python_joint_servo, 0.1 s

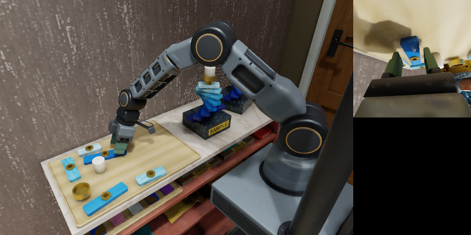R joints -27 46 89 32 33 -71, 537 308 44, 11 38 -92, -96 29 0, 50. Torso joints 451. Base. Camera -124 563 581, 66 -53 -53, -63 -78 -1
arm.servo_j([-0.479, 0.798, 1.554, 0.552, 0.569, -1.232])
arm.gripper.move(0.050)
torso.move(0.451)
base.move(0.000, 0.000, 0.000)

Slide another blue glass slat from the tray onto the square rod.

arm.servo_j([-0.478, 0.824, 1.559, 0.592, 0.538, -1.277])
arm.gripper.move(0.010)
